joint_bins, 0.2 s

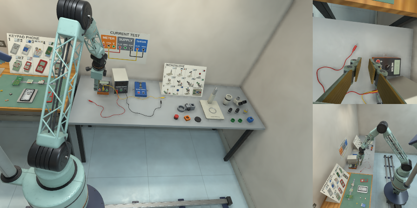R joints 1 35 114 21 24 64, 778 36 863, 16 14 -98, 98 11 18, 26. Torso joints 37. Base. Camera -419 -396 1940, 73 -5 -69, 10 -98 17

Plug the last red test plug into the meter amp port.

141 131 134 181 141 83 38 128 128 128 128
